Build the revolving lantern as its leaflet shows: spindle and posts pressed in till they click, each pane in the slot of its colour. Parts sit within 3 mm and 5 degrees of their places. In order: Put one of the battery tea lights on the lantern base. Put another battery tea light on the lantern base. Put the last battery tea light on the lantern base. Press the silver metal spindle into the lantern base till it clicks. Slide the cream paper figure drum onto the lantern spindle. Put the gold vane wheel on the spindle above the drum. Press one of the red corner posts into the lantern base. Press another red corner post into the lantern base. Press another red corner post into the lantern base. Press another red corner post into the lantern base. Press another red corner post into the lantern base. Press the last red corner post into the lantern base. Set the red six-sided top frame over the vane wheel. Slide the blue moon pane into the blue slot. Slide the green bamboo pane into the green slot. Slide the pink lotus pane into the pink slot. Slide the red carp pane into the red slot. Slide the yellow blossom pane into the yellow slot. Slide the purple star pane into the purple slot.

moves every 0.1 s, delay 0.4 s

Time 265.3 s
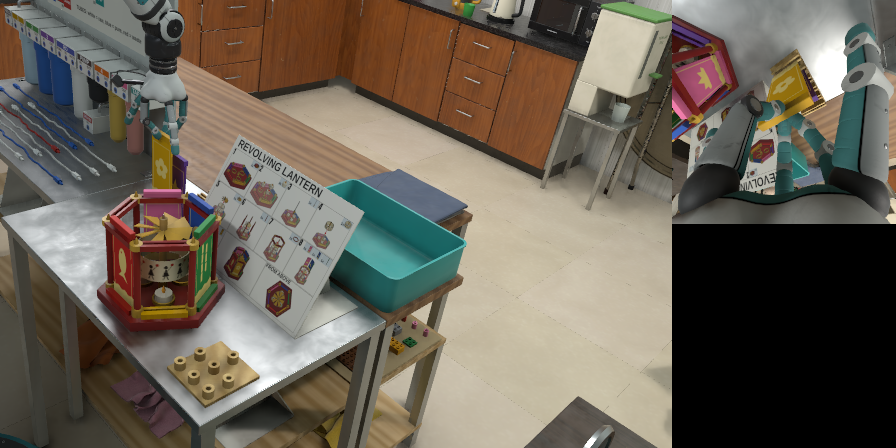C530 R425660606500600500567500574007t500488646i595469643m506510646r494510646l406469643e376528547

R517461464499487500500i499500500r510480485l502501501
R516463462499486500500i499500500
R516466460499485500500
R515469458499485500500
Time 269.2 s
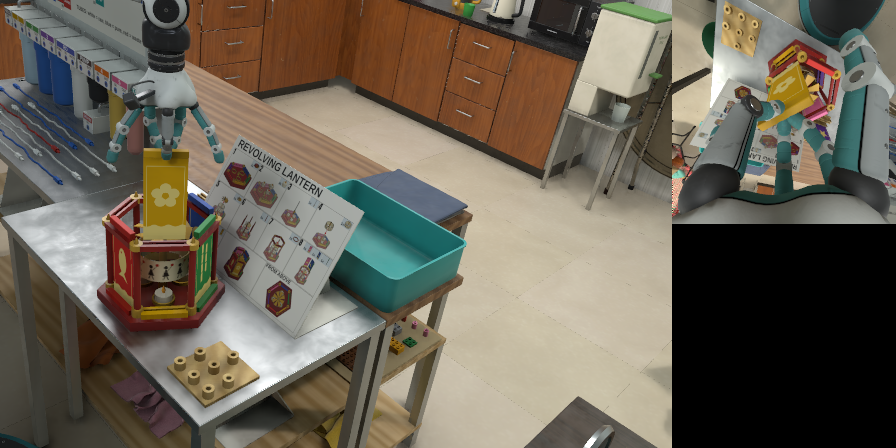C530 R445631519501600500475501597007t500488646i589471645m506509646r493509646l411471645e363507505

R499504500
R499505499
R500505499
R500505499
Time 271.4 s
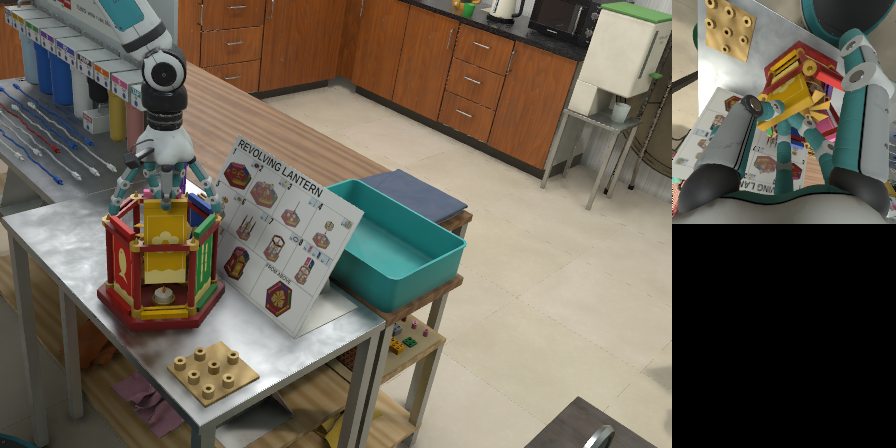C530 R445660519502600499475501597007t500488646i589471645m507509646r493509646l411471645e384517509

R499506499
hold
R499500499
hold
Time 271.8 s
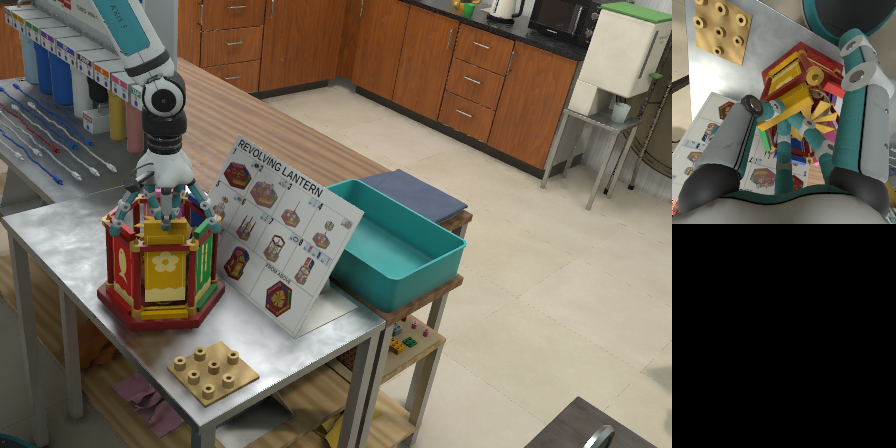C530 R445669519502600499475501597007t500488646i589471645m507509646r493509646l411471645e389521509

hold
R499501500m494479486r506479486
R499503500
R499505499
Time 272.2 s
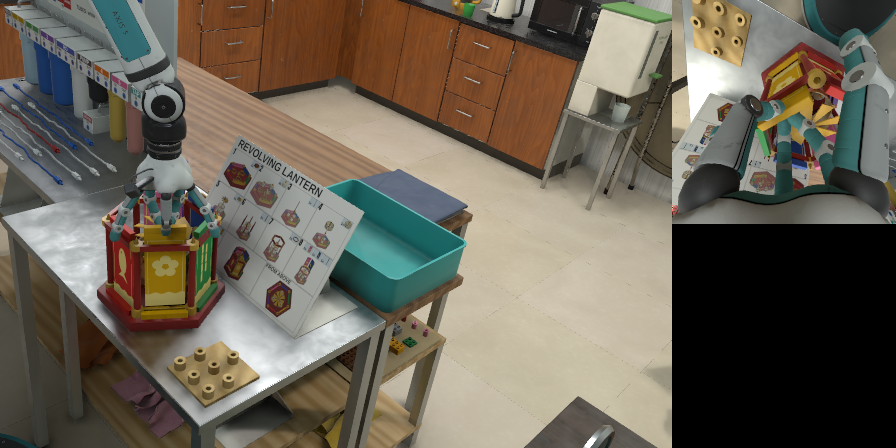C530 R445670519502600499475501597007t500488646i589471645m507509646r493509646l411471645e390522510

R499505499
R499505499
R499504499
R499505499
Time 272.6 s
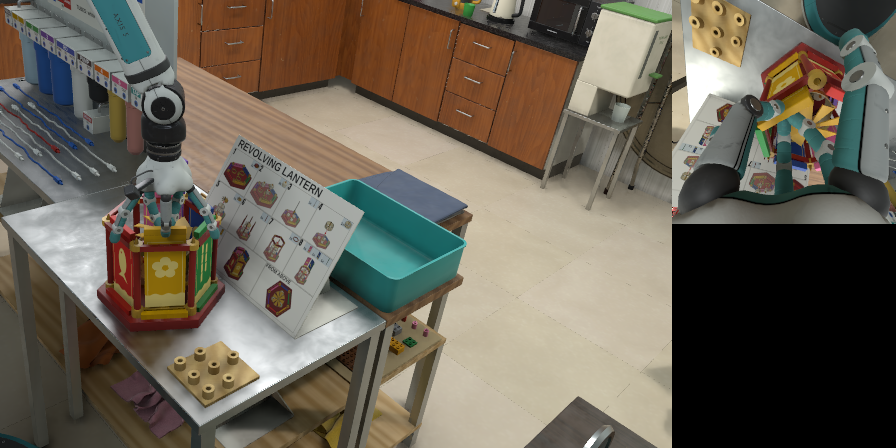C530 R445672519502600499475501597007t500488646i589471645m507509646r493509646l411471645e391523510

R499505500
R499505500
R499504499
hold
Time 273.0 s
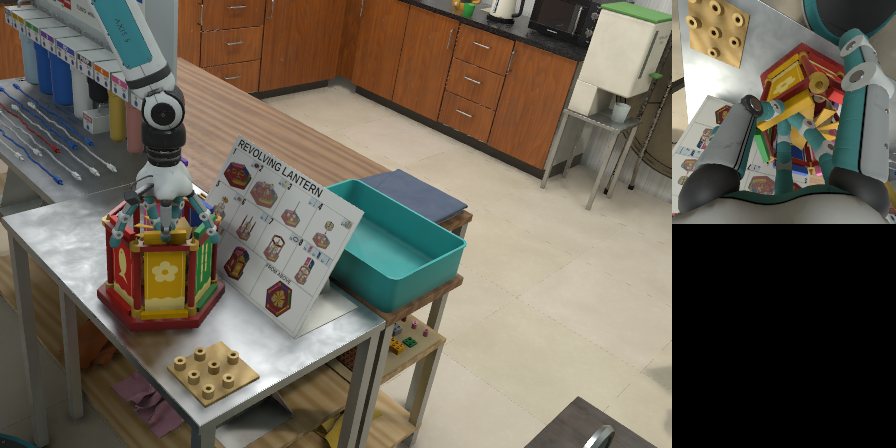C530 R445674519502600499475501597007t500488646i589471645m507509646r493509646l411471645e392524510

R498500499
hold
hold
hold
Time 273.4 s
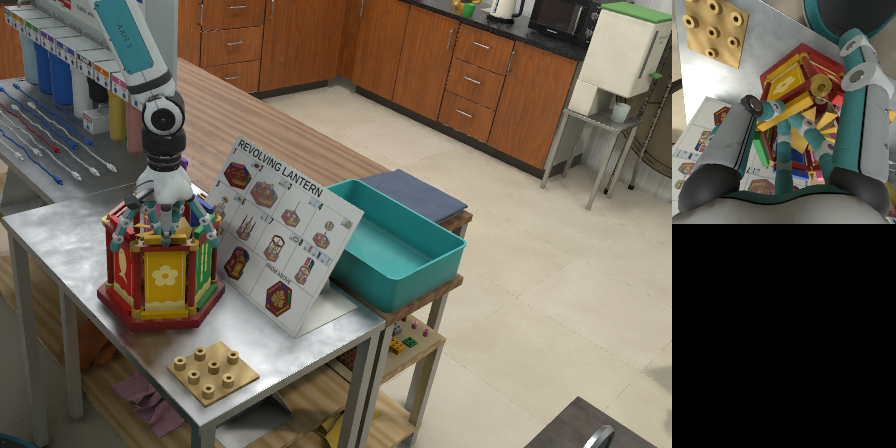C530 R445676519502600499475501597007t500488646i589471645m507509646r493509646l411471645e394525510

Rt500514491m496490494r504490494
Rt500499500m500499500r500499500
Rm501500500r499500500
Rm501501500r500501500
Rt500500499r499501499
Rm501501499
Rt500496500i502500499m503504500r497504500l498499499
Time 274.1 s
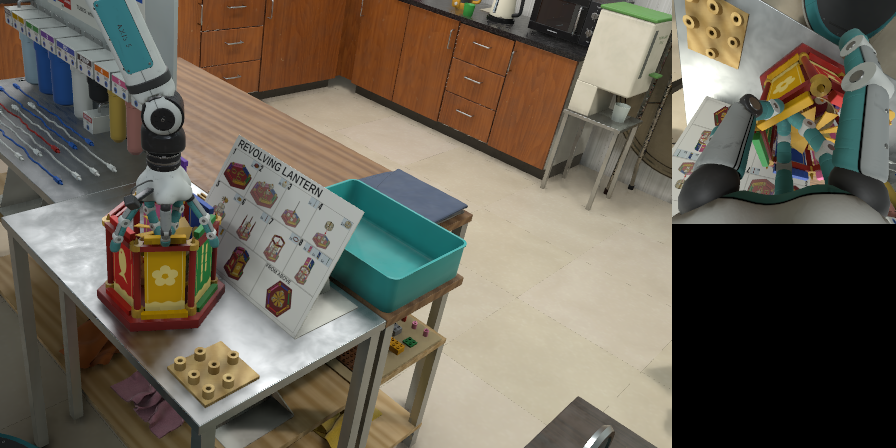C530 R445676519502600499475501597010t500486647i589471645m507510646r493510646l411471645e394525510

Rt500493500i512496493m506507500r495507500l488496493
Ri516495491r495506501l483494489
Rt500497500i515495490m503503501r497503501l483494488
Ri512496491l488496491
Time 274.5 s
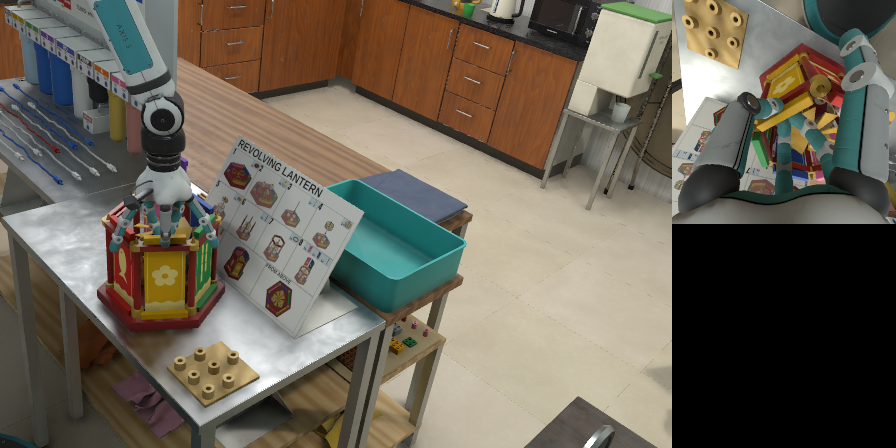C530 R445676519502600499475501597014t500484646i590471645m508512646r492512646l410471645e394525510

Ri504499496l492498494
Ri504499497
Ri504499496
Ri506498495l499500499
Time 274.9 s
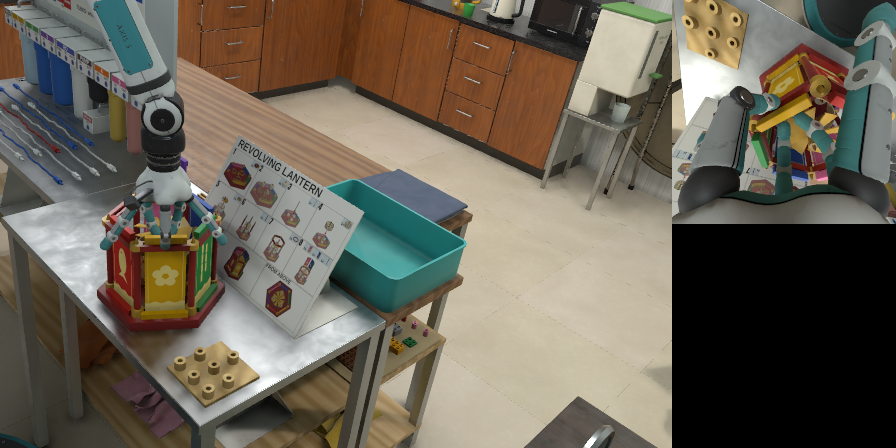C530 R445676519502600499475501597027t500478646i606465635m513518647r487517647l392465633e394525510

Ri506498494
R499496499i503499498
R499493499i504499496
R499489501500501500500t500503500i503499497m498498500r502498500
R499485502500503500500t500504498i501500499m497496498r503497498l499499499
R498483509500506499500t500500501i501500499m499499500r501499500
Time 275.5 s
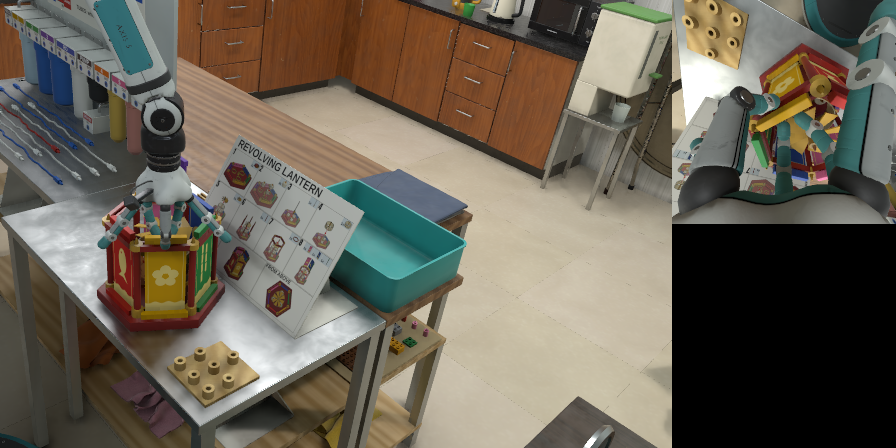C530 R445676519502600499475501597027t500478646i610464632m513517647r487517647l388464630e393525510

R496484520501509500500t500501499m499498499r501498499
R493485532501512500500t500507497i497501503m496495497r504495497l501500501
R492485543500514500500t500501500i500499500m499500500r499500500l499500499
R491487549500514500500t500503499i498500502m498498499r502498499l501500500
